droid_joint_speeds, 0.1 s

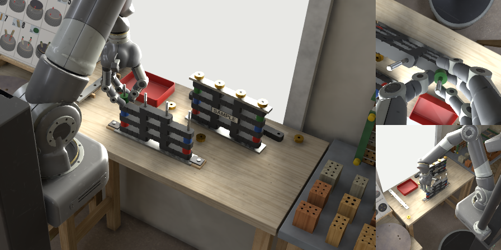R joints 12 34 40 118 -54 55 -77, 485 136 979, -4 -14 -99, -45 89 -11, 18, tips 0 -18 175, 30 5 176, 0 24 179, -30 4 176. Torso joints 847. Base. Camera -554 -716 1975, 66 40 -63, 56 -83 6

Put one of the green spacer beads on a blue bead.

[-0.03, 0.04, -0.04, 0.00, -0.03, -0.04, 0.05, 0.98, 0.000, 0.000, 0.000, 0.000, 0.000, 0.000, 0.000, 0.000, 0.000, 0.000, 0.000, 0.000, 0.000, 0.000, 0.000, 0.00]
